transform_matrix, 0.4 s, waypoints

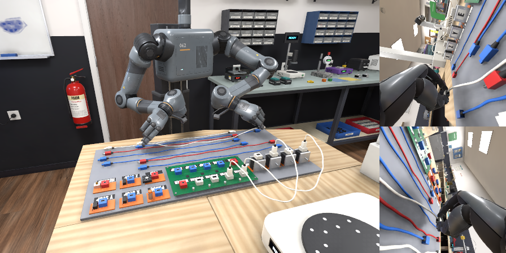R 334 -392 59, -20 -68 -71, 80 -53 28, 1, tips 16 34 123, 24 57 125, 6 45 64, -14 42 56. L 507 82 60, 27 66 -71, -96 9 -28, 1, tips 15 -34 123, 24 -58 124, 6 -45 63, -14 -43 56. Base. Camera 1033 -676 444, -74 53 -41, 58 81 -1
right matrix: 0.566 0.799 -0.204 0.334 0.506 -0.531 -0.679 -0.392 -0.651 0.281 -0.705 0.059; gripper: 0.001; thumb: 0.016 0.034 0.123; index: 0.024 0.057 0.125; middle: 0.006 0.045 0.064; ring: -0.014 0.042 0.056
left matrix: 0.117 -0.957 0.265 0.507 -0.750 0.090 0.655 0.082 -0.651 -0.276 -0.707 0.060; gripper: 0.001; thumb: 0.015 -0.034 0.123; index: 0.024 -0.058 0.124; middle: 0.006 -0.045 0.063; ring: -0.014 -0.043 0.056
base: 0.000 0.000 0.000

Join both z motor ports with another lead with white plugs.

right matrix: 0.698 0.700 -0.149 0.354 0.559 -0.664 -0.497 -0.380 -0.447 0.264 -0.855 0.094; gripper: 0.000; thumb: 0.018 0.044 0.120; index: 0.023 0.047 0.121; middle: 0.006 0.044 0.064; ring: -0.013 0.042 0.056
left matrix: 0.160 -0.966 0.201 0.523 -0.864 -0.039 0.501 0.076 -0.477 -0.254 -0.841 0.092; gripper: 0.000; thumb: 0.019 -0.045 0.120; index: 0.023 -0.048 0.120; ring: -0.013 -0.043 0.056
